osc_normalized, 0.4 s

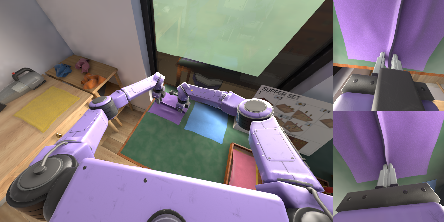R 556 -15 13, 0 0 -100, 95 -31 0, 2. L 613 154 13, 0 0 -100, -95 31 0, 23. Base. Head 10 58. Camera 116 12 688, 52 9 -85, 17 -99 0

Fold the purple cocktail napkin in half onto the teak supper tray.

[0.000, 0.000, 0.000, 0.000, 0.000, 0.000, 0.90, 0.000, 0.000, 0.000, 0.000, 0.000, 0.000, 0.62, 0.000, 0.000, 0.000, 0.000, 0.000]
